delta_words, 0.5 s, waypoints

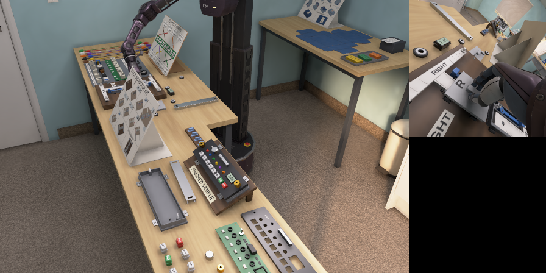R -378 885 1902, 6 100 -2, 41 -5 -91, 11, tips 14 25 104, 20 48 106, 5 47 105, -8 34 49, -17 32 45. Base. Camera 1707, 0 55 83, 100 0 0

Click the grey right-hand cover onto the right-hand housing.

R left 2 down 2 open 16t498492500i500508500m500508500r500500504l500501503 B500500500
